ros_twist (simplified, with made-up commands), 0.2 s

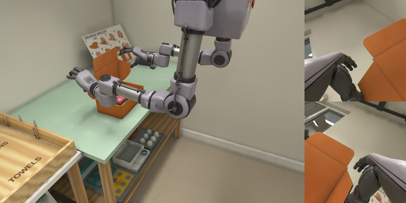R 537 -160 948, 83 25 -50, 49 11 87, 76, tips 15 1 124, 25 91 126, 5 92 126, -15 92 122, -37 91 108. L 580 165 952, 83 -24 -50, -49 10 -86, 75, tips 14 -1 124, 25 -91 125, 5 -92 125, -15 -92 122, -37 -89 109. Base. Camera -143 858 1430, 38 -76 -53, -90 -44 -1

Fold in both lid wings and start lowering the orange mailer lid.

right_twist: {linear: {x: -0.027, y: 0.044, z: -0.008}, angular: {x: 0.04, y: 0.07, z: 0.02}}
right_gripper: {position: 0.075}
right_thumb: {thumb_x: 0.000, thumb_y: 0.000, thumb_z: 0.000}
right_index: {index_x: 0.000, index_y: 0.000, index_z: 0.000}
right_middle: {middle_x: 0.000, middle_y: 0.000, middle_z: 0.000}
right_ring: {ring_x: 0.000, ring_y: 0.000, ring_z: 0.000}
right_little: {little_x: 0.000, little_y: 0.000, little_z: 0.000}
left_twist: {linear: {x: 0.000, y: 0.000, z: 0.000}, angular: {x: 0.00, y: 0.00, z: 0.00}}
left_gripper: {position: 0.075}
left_thumb: {thumb_x: 0.006, thumb_y: -0.001, thumb_z: 0.002}
left_index: {index_x: 0.000, index_y: 0.000, index_z: 0.000}
left_middle: {middle_x: 0.000, middle_y: 0.000, middle_z: 0.000}
left_ring: {ring_x: 0.000, ring_y: 0.000, ring_z: 0.000}
left_little: {little_x: 0.000, little_y: 0.000, little_z: 0.000}
cmd_vel: {linear: {x: 0.000, y: 0.000}, angular: {z: 0.00}}
